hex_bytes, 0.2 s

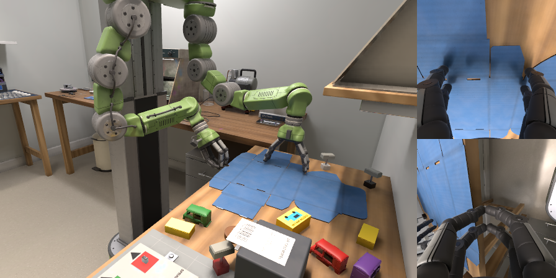R 63 421 866, 52 79 -33, -67 62 42, 0, tips 18 -8 146, 18 5 146, -18 7 146, -18 -6 146. L 309 395 845, -5 100 -7, 85 1 -53, 126, tips 18 74 146, 18 -74 147, -18 -74 147, -18 74 147. Base. Camera 1199, 1 34 94, 100 -3 0

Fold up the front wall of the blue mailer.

8048238518377F17EBFFF8008008008008008008008008008008008007458238507D88FC7B3000800800800800800800800800800800800800800800800
